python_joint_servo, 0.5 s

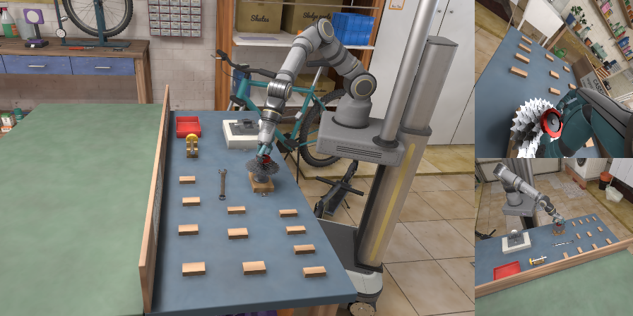R joints -16 44 50 96 -38 23 0, 323 450 896, -1 -3 -100, 19 98 -3, 30, tips 13 10 91, 13 69 91, 5 36 62. Torso joints 531. Base. Camera 181 1316 1377, 22 -85 -48, -96 -28 6
arm.servo_j([-0.271, 0.766, 0.878, 1.680, -0.669, 0.407, -0.006])
arm.gripper.move(0.030)
arm.move_thumb(0.013, 0.010, 0.091)
arm.move_index(0.013, 0.069, 0.091)
arm.move_middle(0.005, 0.036, 0.062)
torso.move(0.531)
base.move(0.000, 0.000, 0.000)

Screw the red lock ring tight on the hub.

arm.servo_j([-1.173, 0.559, -0.013, 1.678, -0.860, 0.582, 1.442])
arm.gripper.move(0.031)
arm.move_thumb(0.013, 0.009, 0.091)
